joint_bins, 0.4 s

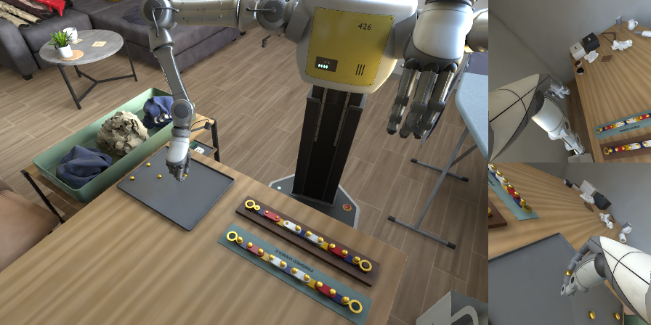R joints 34 90 -91 116 -13 -26 105, 461 -426 70, 0 0 -100, 99 14 0, 3, tips 18 38 122, 18 65 124, 7 47 71, -11 45 63. L joints 100 63 -58 123 83 -96 81, 581 128 582, 0 0 -100, -100 0 0, 104, tips 9 10 133, 25 -112 135, 6 -113 135, -11 -113 131. Torso joints 776. Base. Camera 1056 45 863, -66 -27 -71, -37 93 -1

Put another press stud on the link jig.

151 93 113 157 153 66 113 0 128 130 128 128 126 127 128 129 126 128 129 126 128 128 128 128 128 128 128 255 128 128 128 128 128 128 128 128 128 128 128 128 128 128 128 128
